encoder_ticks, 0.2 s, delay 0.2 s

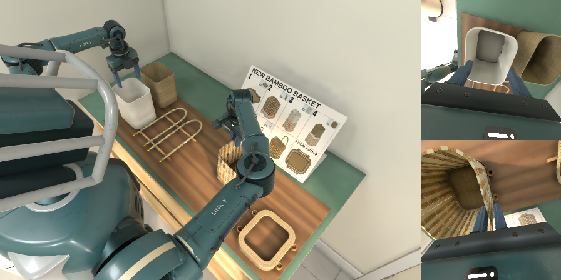R joints 90 0 -101 51 -83 83 -125, 558 9 141, -2 -1 -100, 8 100 -1, 15. L joints 121 76 -122 87 -82 89 -81, 432 498 222, -1 -1 -100, 100 0 -1, 78. Torso joints 419. Base. Camera 73 -358 901, 43 45 -78, 72 -70 0
3071,2044,903,2632,1104,2990,631,15,3428,2910,660,3033,1115,3066,1125,78,419,0,0,2048

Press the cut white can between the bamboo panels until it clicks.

3110,2072,918,2677,1115,3017,647,55,3389,2934,650,3070,1084,3008,1142,78,419,0,0,2048
